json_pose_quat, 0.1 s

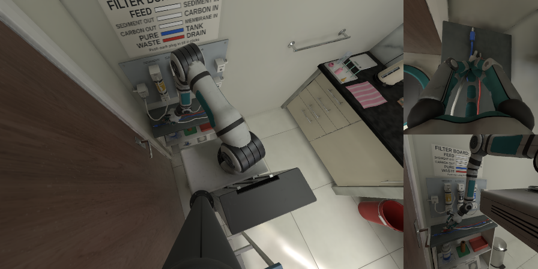R 532 270 82, 20 62 -76, 72 -62 -31, 7, tips 0 -11 146, 11 -4 146, 7 8 146, -5 12 146, -13 -5 147. Base. Camera -4 171 1013, 34 -12 -93, -31 -95 0
{"arm": {"position": [0.532, 0.270, 0.082], "rotation": [0.266, -0.873, -0.344, -0.221], "gripper": 0.007, "thumb": [0.000, -0.011, 0.146], "index": [0.011, -0.004, 0.146], "middle": [0.007, 0.008, 0.146], "ring": [-0.005, 0.012, 0.146], "little": [-0.013, -0.005, 0.147]}, "base": [0.000, 0.000, 0.000]}

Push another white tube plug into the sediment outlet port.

{"arm": {"position": [0.535, 0.264, 0.096], "rotation": [0.280, -0.895, -0.270, -0.221], "gripper": 0.000, "thumb": [0.000, -0.007, 0.144], "index": [0.004, -0.002, 0.142], "middle": [0.002, 0.004, 0.142], "ring": [-0.003, 0.004, 0.142], "little": [-0.005, -0.001, 0.142]}}
